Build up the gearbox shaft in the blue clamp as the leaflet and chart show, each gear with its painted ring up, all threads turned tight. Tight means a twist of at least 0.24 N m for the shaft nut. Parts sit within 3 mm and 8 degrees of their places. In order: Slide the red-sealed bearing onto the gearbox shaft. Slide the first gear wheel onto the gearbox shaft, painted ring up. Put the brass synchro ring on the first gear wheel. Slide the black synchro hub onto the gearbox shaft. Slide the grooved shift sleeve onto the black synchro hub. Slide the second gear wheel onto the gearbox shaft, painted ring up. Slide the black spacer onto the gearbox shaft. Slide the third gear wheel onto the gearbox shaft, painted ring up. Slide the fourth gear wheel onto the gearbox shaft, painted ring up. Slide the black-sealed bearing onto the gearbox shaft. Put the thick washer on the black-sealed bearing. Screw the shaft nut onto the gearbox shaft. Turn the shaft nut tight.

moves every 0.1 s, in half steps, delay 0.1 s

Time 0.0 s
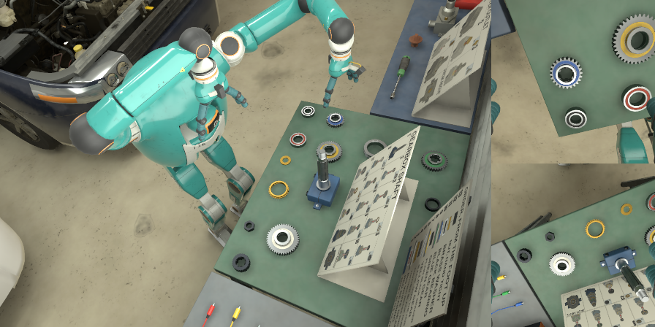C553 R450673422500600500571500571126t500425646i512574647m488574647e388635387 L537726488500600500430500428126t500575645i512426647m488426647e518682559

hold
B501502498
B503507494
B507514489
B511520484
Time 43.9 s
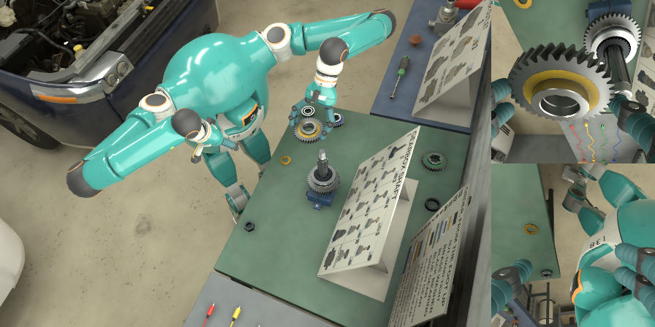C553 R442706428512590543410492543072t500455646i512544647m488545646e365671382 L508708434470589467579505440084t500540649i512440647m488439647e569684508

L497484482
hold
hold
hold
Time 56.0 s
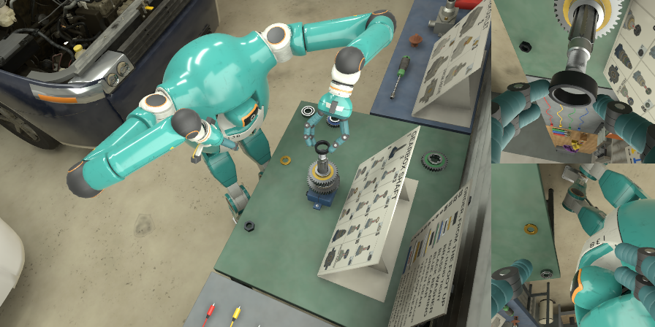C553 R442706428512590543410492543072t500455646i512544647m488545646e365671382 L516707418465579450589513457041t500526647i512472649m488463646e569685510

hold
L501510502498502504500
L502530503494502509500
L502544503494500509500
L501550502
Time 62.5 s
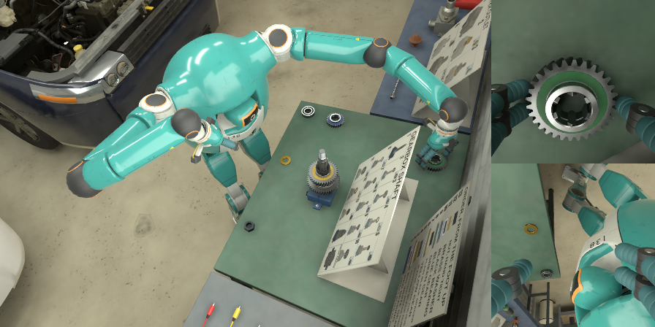C553 R442706428512590543410492543072t500455646i512544647m488545646e365671382 L607769438500600500591500541076t500547646i512455647m488454647e568704502

L498496501500502500500t500475497i500520498
L491480504t500471495i500523497m500523497
L477458510t500474496i500521497m500521497
L461434518498504501500t500476496i500519497m500520497
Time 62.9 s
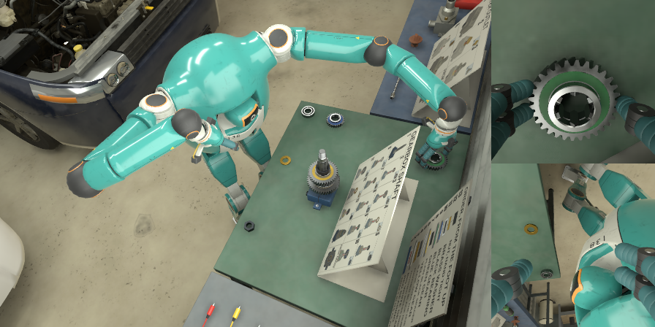C553 R442706428512590543410492543072t500455646i512544647m488545646e365671382 L606766439500600500592500540071t500547646i512459647m488458647e568703503

L444418523500508500500t500478497i500518498m500518498
L435414524500508500500t500479497i500517498m500517498
L431418522500510503500t500480498i500516498m500516498
L426424522501510502500t500481498i500515498
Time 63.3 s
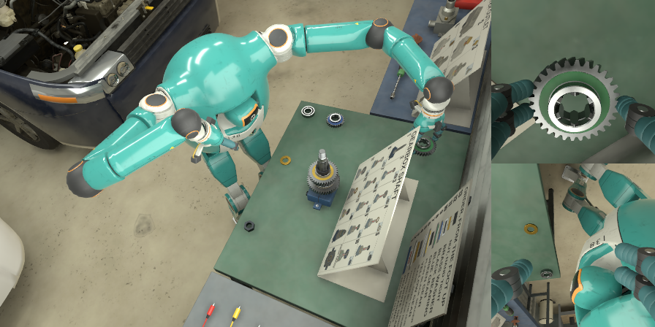C553 R442706428512589543410492543072t500455646i512544647m488545646e365671382 L593748445501600500594500534072t500547646i512459647m488458647e571694517

L422424517501512502500m500515498
L419428512501512502500
L415432504500512503500
L414434490498512501500
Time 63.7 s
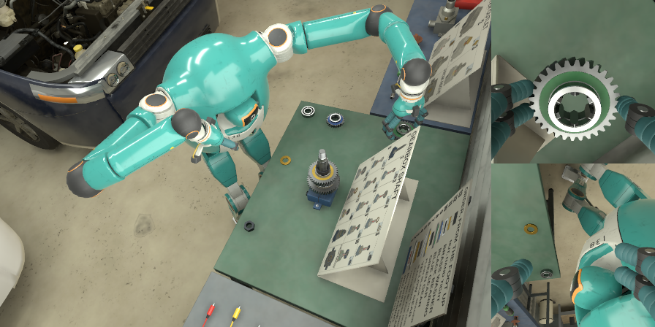C553 R442706428512589543410492543072t500455646i512544647m488545646e365671382 L578735448501600500596499527072t500547646i512458647m488458647e571688521

L416434479500512500500
L418434469501514502500
L422434461501514502500e494472446
L424436457501512502500e489456443
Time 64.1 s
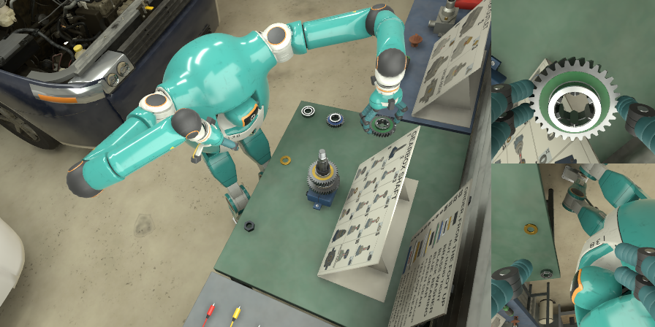C553 R442706428512590543410492543072t500455646i512544647m488545646e365671382 L558720442501600500599499517072t500547646i512459647m488458647e569683513

L423438456500510500500e483444442
L421444452498510501500e479444440
Re500502500 L420450451500510503500e474446439
L417460448501510502500e470452437
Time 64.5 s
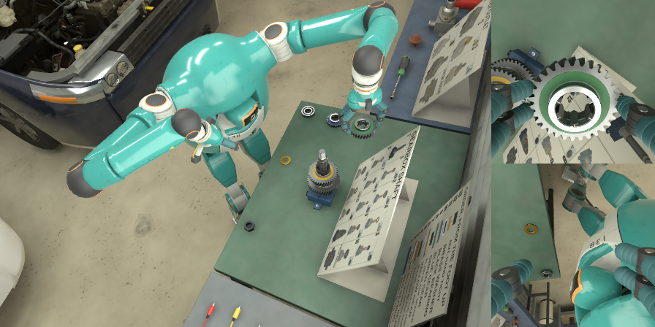C553 R442706428512590543410492543072t500455646i512544647m488545646e365671382 L541708433500600500600500509072t500547646i512459647m488458647e565671501

L414472447500510500500
L411488447
L415508452498504501500
L432514461
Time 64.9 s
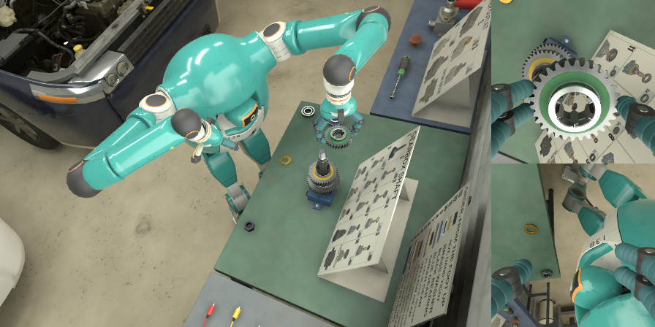C553 R442706428512590543410492543072t500455646i512544647m488545646e365671382 L524705423500600500600500504072t500547646i512458647m488458647e559667489

L455514474
L477508487500500500500
hold
hold
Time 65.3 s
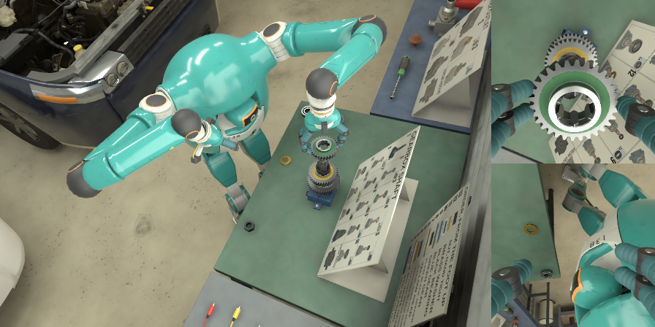C553 R442706428512590543410492543072t500455646i512544647m488545646e365671382 L515708418500600500600500504072t500547646i512459647m488458647e554667480

hold
L498508501
L494524502
L494540502
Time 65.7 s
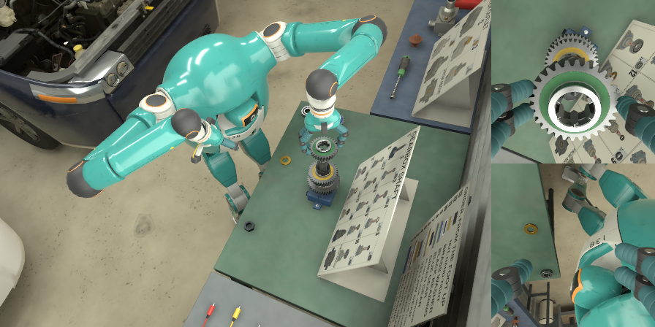C553 R442706428512590543410492543072t500455646i512544647m488545646e365671382 L515711418500600500600500504072t500547646i512459647m488458647e555669480

L496548501
L498544501
L500530500
L498526501
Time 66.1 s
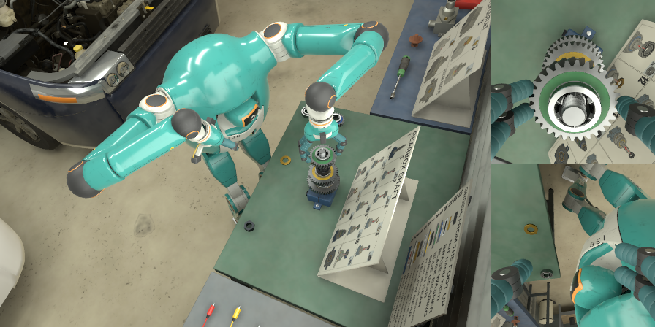C553 R442706428512590543410492543072t500455646i512544647m488545646e365671382 L514720418500600500600500504072t500547646i512458647m488458647e556672480

L498532501
L500540500
L500538500
L500530500497500500500
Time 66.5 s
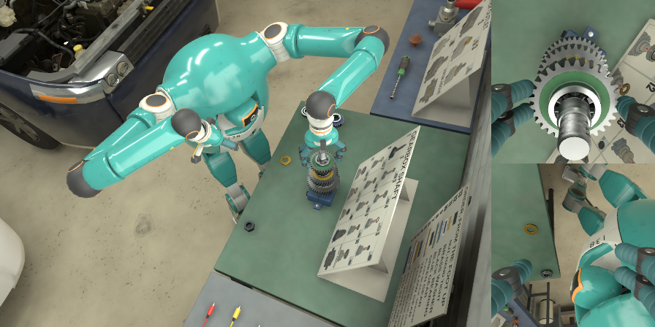C553 R442706428512590543410492543072t500455646i512544647m488545646e365671382 L514727418500600500600500504072t500547646i512459647m488458647e557676480

L501520502
L501510502
hold
hold
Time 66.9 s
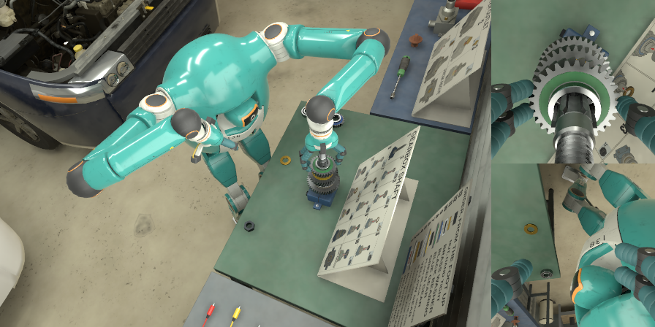C553 R442705428513590543410492543072t500455646i512544647m488545646e365671382 L514731418500600498600500504072t500547646i512458647m488458647e558678480

R515510513t500502500i500497500m500497500 L500504500t500486499i500512499m500512499
R533520530t500506500i500496500m500495500 Lt500495500i500504500m500504500
R554530547t500502500i500498500m500497500 L500502500t500501500i500499500m500499500
R570538555t500507499i500494499m500494500e598504480 L501498502t500502500i500498500m500498500
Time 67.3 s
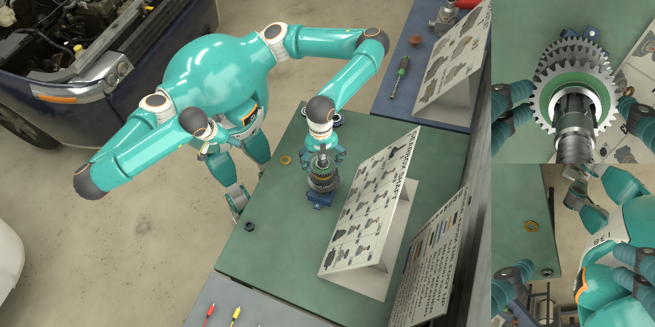C553 R448710433512590543410491543066t500459646i512542647m488542646e374672379 L514731418500600499600500504074t500548645i512458647m488457647e558678480

R578540559t500499500i500500499m500500501e610504486 L503480508500502500500t500503500i500497500m500497500
R579538558i500501500m500501500e611506493 L509462518500506500500t500504500i500496500m500496500
R581538559m500502500e612508502 L520454545496516501500t500508500i500488500m500489500
R581540559500502500500e611508511 L532458571491526502500t500506500m500490500
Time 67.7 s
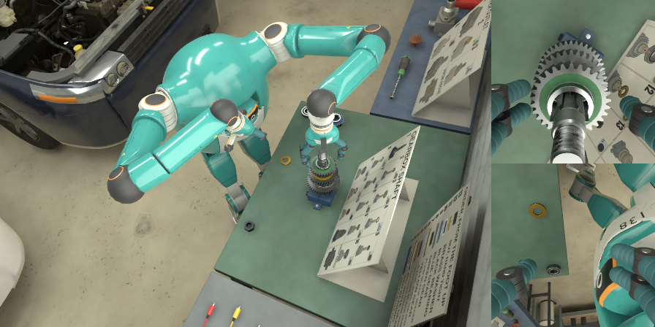C553 R466718445512590543410491543066t500458646i512541647m488541647e399674377 L516724423500600497600500498083t500553646i512453647m488452647e560675485

R579544563e609514517 L541476587488534504500i500492500
R573546565e602512525 L543490593488538504500t500501500
R565548569e597514531 L543504596486542505500
R560550572e594518537 L543514596488546507500
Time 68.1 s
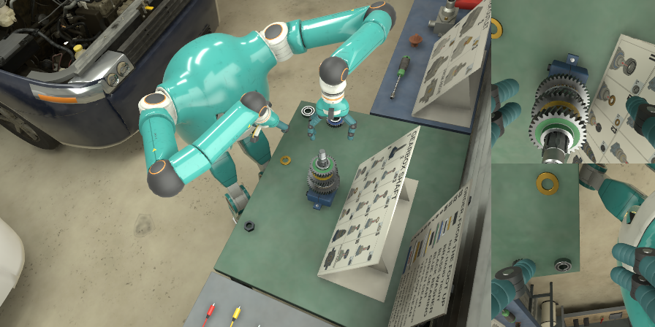C553 R482728459511590543410491544066t500458646i512542647m488541647e422676382 L526722442495599488595501470094t500556646i512445647m488445647e568675512

R556550576e591522544 L543524593487548510500
R551552577502500499500e585520548 L541532590487550513500
R546554580e580522552 L538542586489550511500
R542552581e575520558 L536546583489550511500
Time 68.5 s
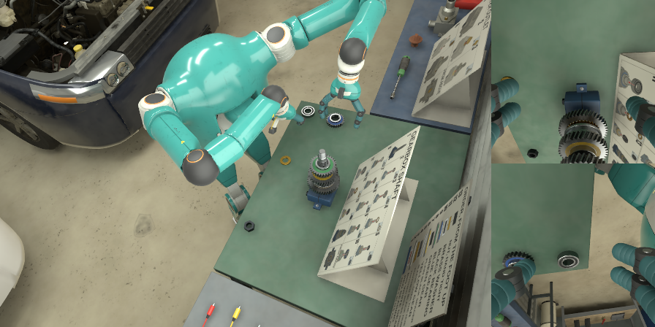C553 R492738474511589543410490543066t500458646i512542647m488541647e437680389 L534727459484597483581503442094t500556646i512445647m488445647e567675537

R540552582 L532554581490550513500
R540552582 L528560579491548514500
R538554582 L520568575493546513500
R538550579 L510568573494544512500
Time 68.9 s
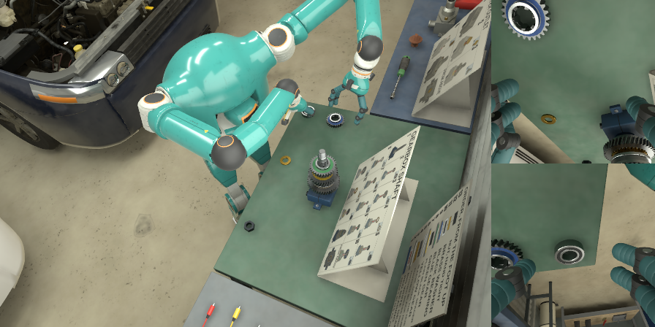C553 R503751494511589543410491543066t500458646i512542647m488541647e456687406 L541742479467593486551505414094t500556646i512445647m488445647e556669559

R531542564e542520561 L498568572494540512500
R521528544 L491564570496534511500
R511514521 L487550555499526508500
L488534537501516504500
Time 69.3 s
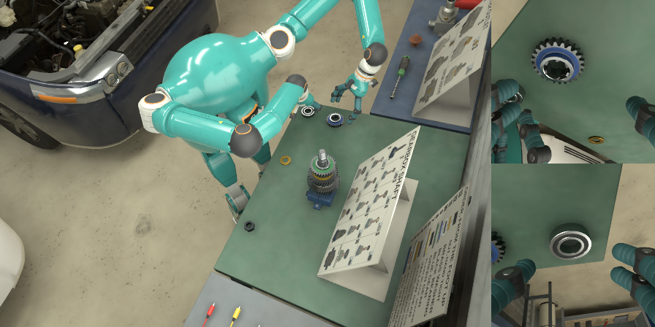C553 R508758504511590543410491543066t500458646i512542647m488541647e463691415 L540754492457590493530506405094t500556646i512445647m488445647e554668562

L493518518501508502500
hold
L500500500
hold
L499504498t500494500i500504500m500504500
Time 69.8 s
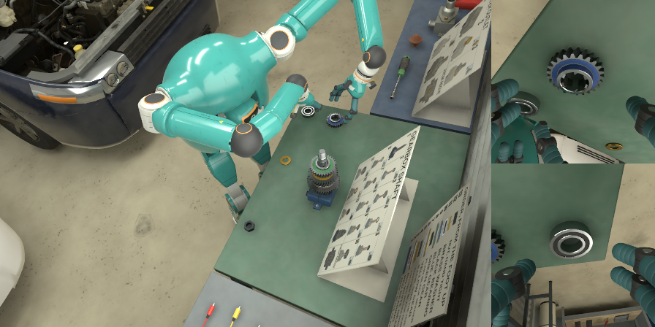C553 R508758504512589543410491544066t500458646i512542647m488541647e463691416 L539757496456590496524507403094t500556646i512445647m488445647e554668563

L492520496
L485538497498500501500i500505500m500504500
L482544496t500501500i500501500m500500499
L485540497t500495500i500505500m500505500
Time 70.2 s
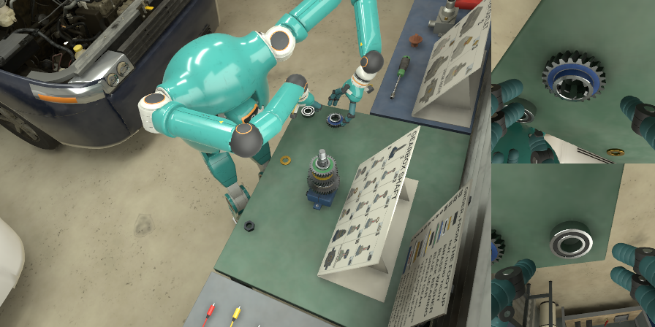C553 R508758504512589543410491544066t500458646i512542647m488541647e463691416 L536764495455589495524507403085t500551646i512449647m488449647e556670560

L488528497t500501500i500502500m500502500
L492518499t500495500i500506500m500506500
L496508501t500486499i500513500m500513500
Lt500501500i500499500m500499500
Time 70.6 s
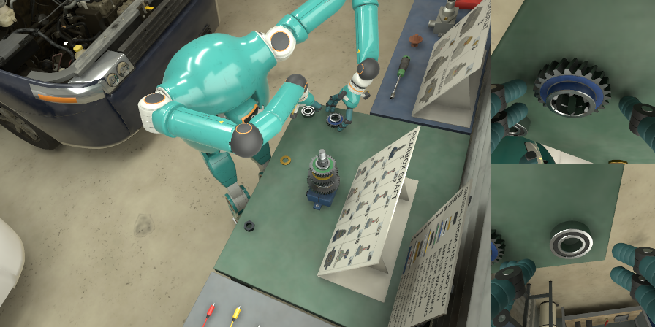C553 R508758504512589543410491544066t500458646i512542647m488541647e463691416 L534769494455589495524507403075t500546646i512455647m488454647e558672558

L500500500t500504500m500497500
Lm500493500
Lt500492500i500511500
Li500517500
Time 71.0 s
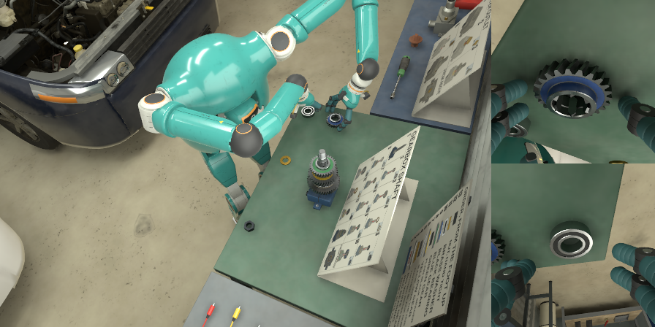C553 R508758504512589543410491544066t500458646i512542647m488541647e463691416 L534769494455589495524507403079t500548646i512453647m488452647e558672558

hold
Lt500493499i500516499
Lt500492499i500517498
Lt500489498i500517497
Lt500487497
Lt500484497
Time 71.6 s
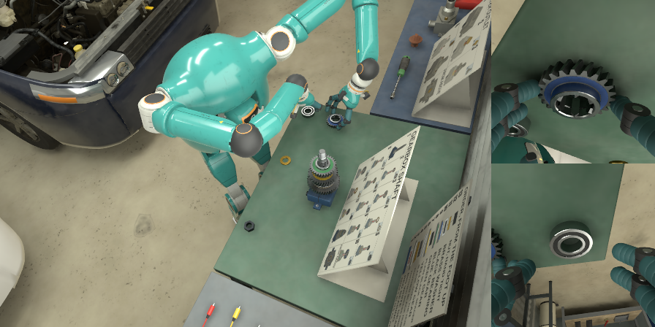C553 R508758504512589543410491544066t500458646i512542647m488541647e463691416 L534769494455589495524507403067t500541645i512464647m488451647e558672558

Lt500483497
Lt500481497
hold
hold
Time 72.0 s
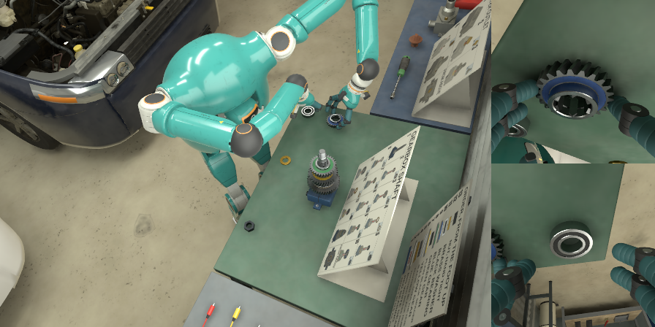C553 R508758504512589543410491544066t500458646i512542647m488541647e463691416 L534769494455589495524507403065t500538645i512461647m488451647e558673558

R488488484 L497480490
R475476464 L493456475
R463462442 L489432456500498500500
R457454427 L486418443500494500500
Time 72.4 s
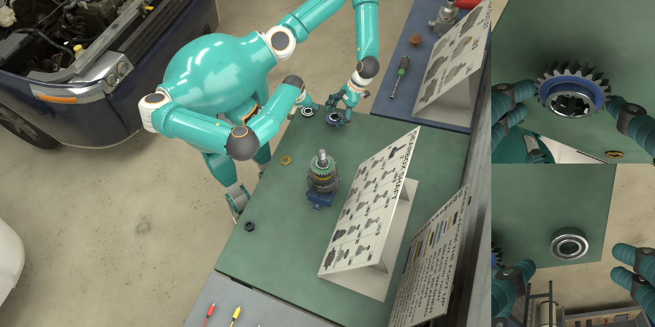C553 R504754499512589543410491544066t500458646i512542647m488541647e461689412 L533762491455589495524507403065t500537645i512460647m488451647e558672558

R457448417e438468426 L485414434500492500500
R458446416e432466431 L485414431500492500500
R461446416e427470435 L485416431500492500500
R461446416e424476440 L484418429500490500500
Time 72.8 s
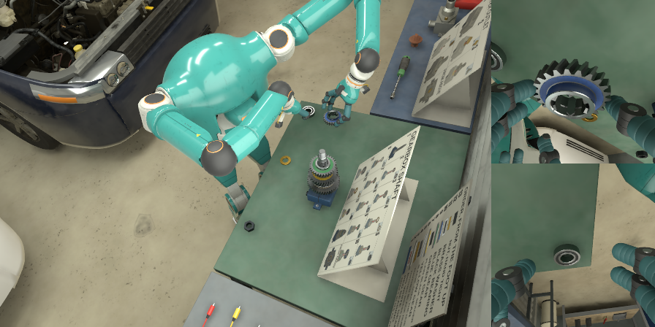C553 R494741479513589543411491544066t500458646i512542647m488541647e443681394 L529742475456590492531506405065t500537645i512460647m488451647e561673553

R457448417e419480444 L482420428501490502500e527510447
R455448418e414480450 L483418425498490501500e524504436
R452450421 L483422422500490500500e524502429
R446450423 L483426422500488500500
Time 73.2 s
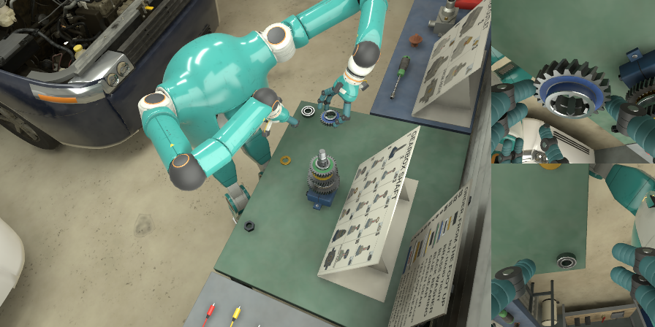C553 R483730462513589543411491544066t500458646i512542647m488541647e424677383 L525724459457590488538506408065t500537645i512460648m488451647e566675539

R440452428 L482428421500490500500
R435454431e401482475 L480430417500490500500
R427456435500500500500e390482481 L479438413500490500500
R423456438e389486489 L478446409498490501500
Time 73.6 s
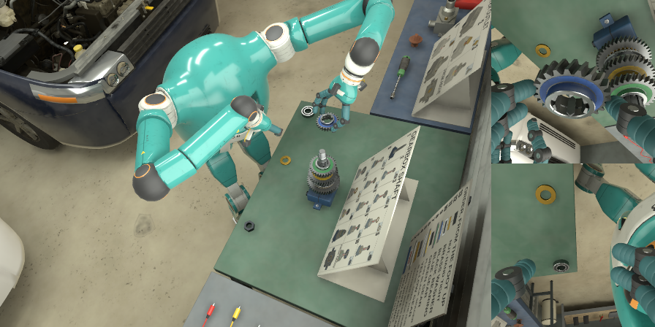C553 R469720447513589543411492544066t500458646i512542647m488541647e402674377 L521710441458590486545507411065t500537645i512460648m488451647e568674519

R422458441e390486498 L477466401498490501500
R423458443 L479486403500492500500
R423456443498500501500 L483504422
R426460446 L487516447499496498500
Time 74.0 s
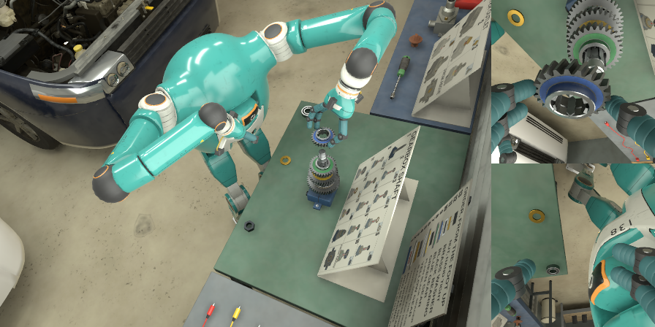C553 R452710434513589543411492544066t500458646i512542647m488541647e377672379 L515706421458589484550507414065t500537645i512460648m488451647e565673499

R442468457 L493514475
R458476469 L500504493
R479488483
R494496495
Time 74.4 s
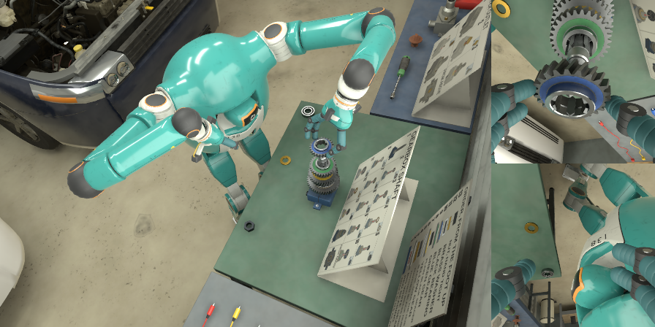C553 R442705428513589543411492544066t500458646i512542647m488541647e365671383 L514708418459590482551507414065t500537645i512460648m488451647e564674496

hold
hold
L498502501
L500516500501500504500
L503534498502498506500
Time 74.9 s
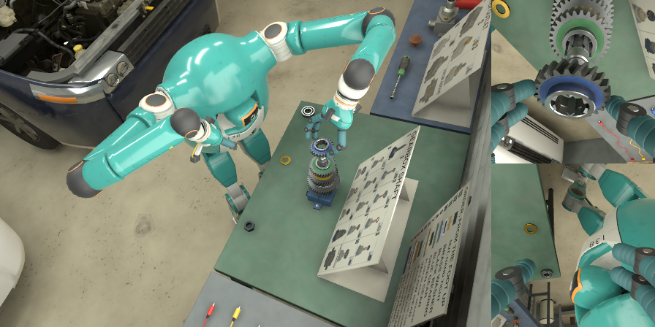C553 R441705428513590543411492544066t500458646i512542647m488541647e365671382 L514708418459590482551507414065t500537645i512460648m488451647e564674496

R502500499 L503546498502498506500
L500548500
L500538500
L500526500
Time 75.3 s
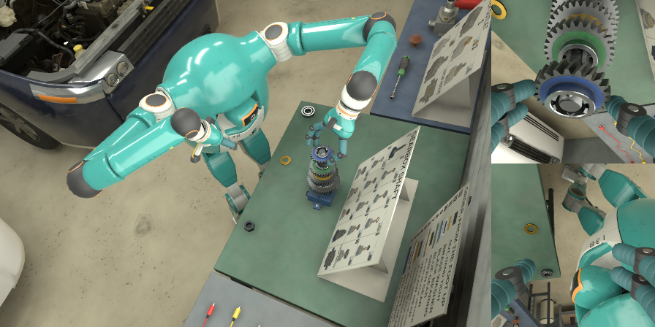C553 R442705428513590543411491544066t500458646i512542647m488541647e365671382 L515717418456588483552510415065t500537645i512460648m488451647e566679497

L500524500
L500526500
L500522500
L500514503
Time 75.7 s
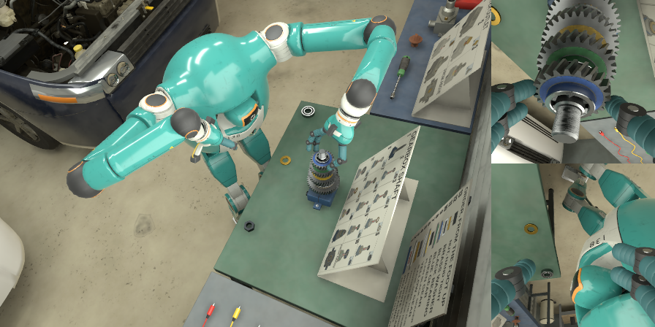C553 R442705428513590543411492544066t500458646i512542647m488541647e365671382 L515723417456588483552509415065t500537645i512460648m488451647e566682497

L500506503
hold
L500500500
hold
L500502500t500501500i500515498
L500500500i500505500
Li500499500m500499500
L502498499t500500499i500497500m500497500
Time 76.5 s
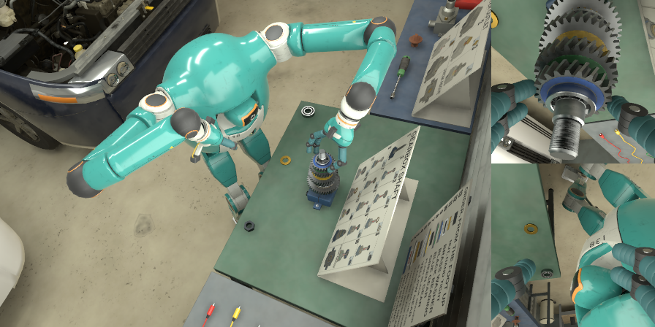C553 R442705428513590543411492544066t500458646i512542647m488541647e365671382 L515725418456588483551509415067t500540645i512461647m488451647e566682498

L504494502t500501500i500496500m500496500
L511480511500502500500t500503500i500496500m500495500
L519466525500504500500t500510501i500493500m500495500
L527462552498510501500i500494499m500499500
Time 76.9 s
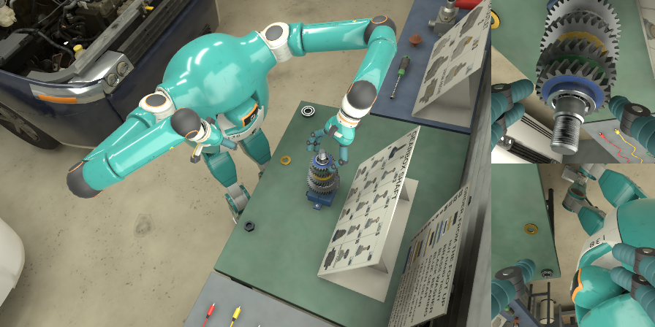C553 R442705428513589543411491544066t500458646i512542647m488541647e365671382 L516723419456588483551510415071t500541645i512457648m488448647e567682499

L531468580500516503500i500496499m500502500
L526490596501520504500m500505500
L515510602499524506500m500505500
L505528602499526506500m500504500
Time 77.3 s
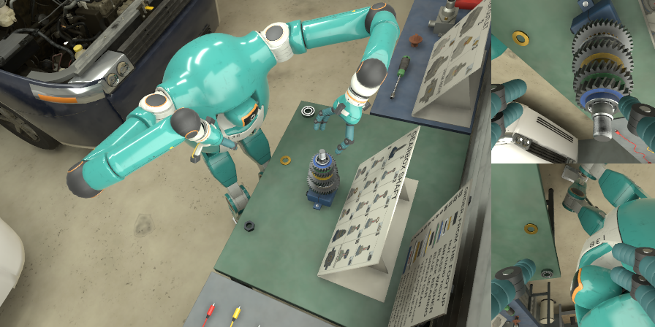C553 R442705428513589543411492544066t500458646i512542647m488541647e365671382 L522717434453587487542510410083t500550646i512452647m488448647e569679513

L498540600499528506500
L493550596500530507500
L492554592500530507500
L490558589500530507500
